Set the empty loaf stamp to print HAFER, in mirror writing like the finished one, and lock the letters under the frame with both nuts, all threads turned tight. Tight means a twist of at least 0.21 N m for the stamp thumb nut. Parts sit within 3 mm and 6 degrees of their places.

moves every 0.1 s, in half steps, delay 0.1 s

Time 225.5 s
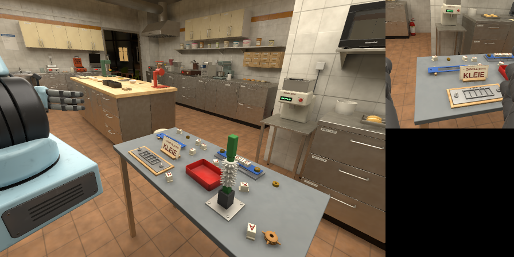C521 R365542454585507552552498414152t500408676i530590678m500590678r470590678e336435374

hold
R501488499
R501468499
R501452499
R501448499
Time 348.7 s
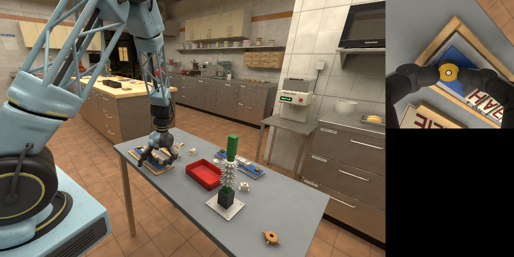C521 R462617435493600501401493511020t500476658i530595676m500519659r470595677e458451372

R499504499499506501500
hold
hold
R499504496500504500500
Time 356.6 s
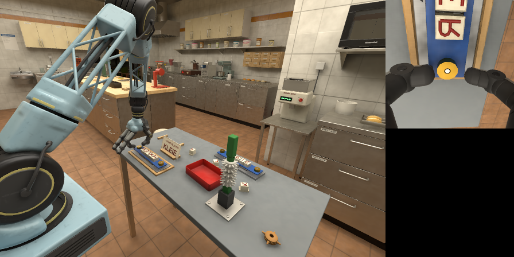C521 R423616475495600495427493432035t500470657i530625657m500528660r470625657e454466399

R500508500t500503500m500495500
Rm500495500
Rt500503500m500495500
Rt500498500m500499500
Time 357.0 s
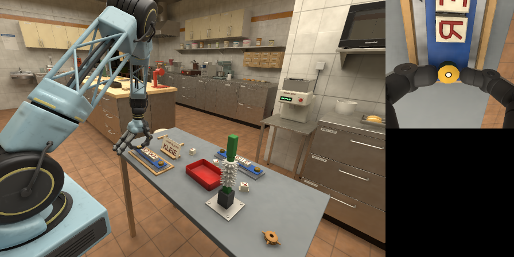C521 R423618475495600495427493432024t500474658i530625657m500521660r470625656e454467400

R500500500500504500500t500504498i500497503m500491496r500497503
R500500500500524500500t500510495i500493506m500482490r500493506
R500500500500548500500t500515493m500476486r500493506
R500500500500562500500i500492506r500493506
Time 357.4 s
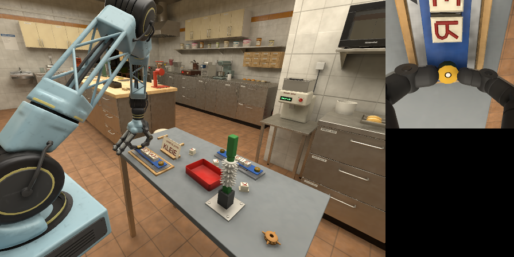C521 R423618475494600496420493440021t500474657i530621661m500519659r470621660e453467400

R500500500500564500500t500516493i500492506m500476487r500492506
R503502497500564500500i500492506r500492506
R503502497500560500500t500516492i500492505r500492506
R501502499500540500500i500492505r500492505
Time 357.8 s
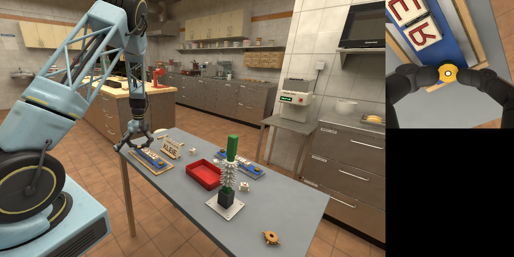C521 R423617475493600499402493481020t500475657i530612667m500518659r470612667e448464400

Ri500492505
Ri500492505r500497502
Ri500492504r500496502
Rt500512494i500497502m500482491
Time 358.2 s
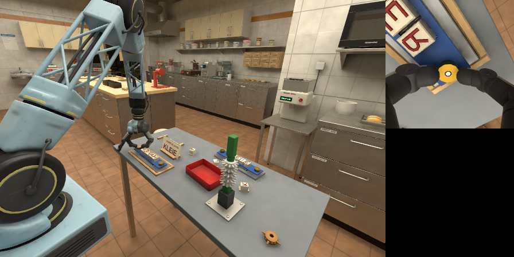C521 R423617475493600500401493492020t500475658i530602673m500519659r470606671e445463399

R500502500t500504498i500502499m500493497r500499501
Rt500499500i500505497m500499500r500502499
Rm500501500
R500500500t500499500r500502498
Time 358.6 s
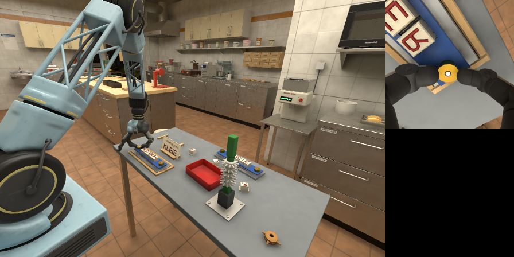C521 R423617475493600500401493493022t500474658i530603673m500519659r470605672e445463399

R500498500t500499500m500501500r500503498
R500494500t500497500m500503500r500506496
R500484500t500493500i500507496m500508500r500507496
R499474499t500490500i500513492m500512500r500514490
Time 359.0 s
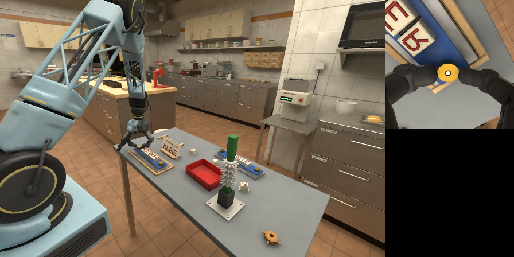C521 R423616475493600500400493493029t500471658i530605671m500523659r470602674e445462399

R500464497t500489504i500515490m500513502r500513491
R503454497t500489509i500513490m500512507r500518486
R513426490t500489513i500508493m500509510
R520402477499500499500t500490514i500505495m500511515r500512490
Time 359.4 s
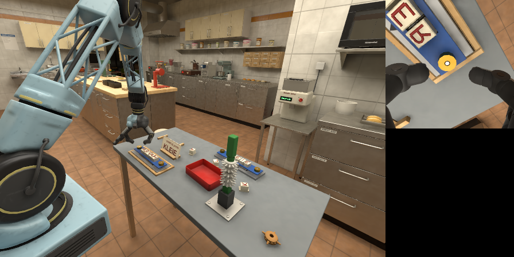C521 R424608475493600500400493493053t500460663i530620661m500537664r470614666e445459395

R537392460500500497500t500490510i500503497m500507510
R548400446500500497500t500490506m500511508r500507494
R565416432499500496500t500490502m500511503
R574432424499500496500t500489500m500513502r500505496
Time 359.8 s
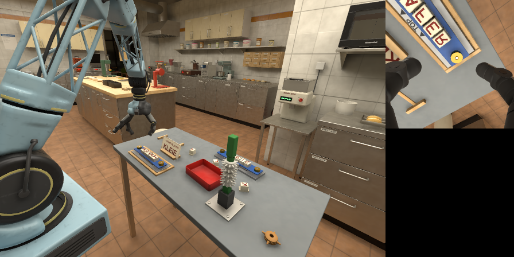C521 R432587466495600501400495493079t500447676i530624657m500549677r470621661e442447378

R572452422499500493500t500489499m500512500r500503497
R566466428t500488500m500512500r500501499
R549480448499502496500t500488500m500512500
R534490466t500487500m500512500
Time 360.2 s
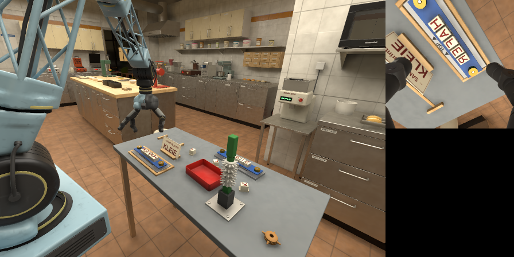C521 R446577451499600501400499493107t500434676i530624657m500564678r470625657e438439360

R516496484t500489500m500510500
R506498494t500494500
hold
hold
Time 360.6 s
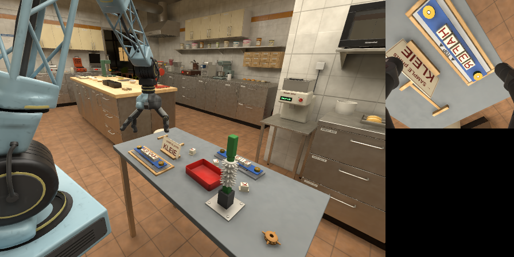C521 R449576448500600500400500494129t500423676i530624657m500575678r470625657e436438356

hold
hold
hold
hold
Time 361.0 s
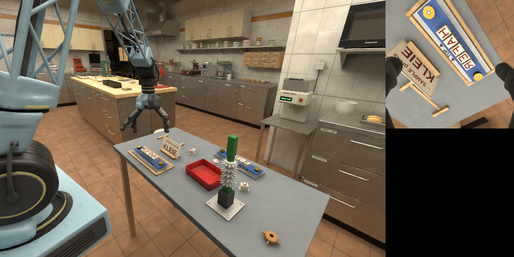C521 R449577448500600500400500494129t500423676i530624657m500575678r470625657e436438356

hold
hold
hold
hold
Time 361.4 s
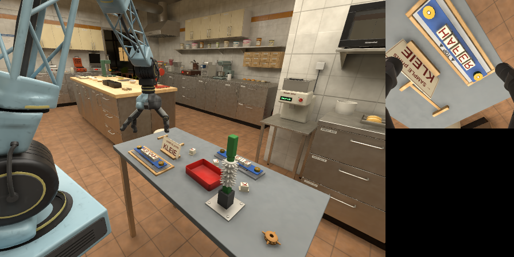C521 R449577448500600500400500494130t500422676i530624657m500575678r470625657e436438356

done
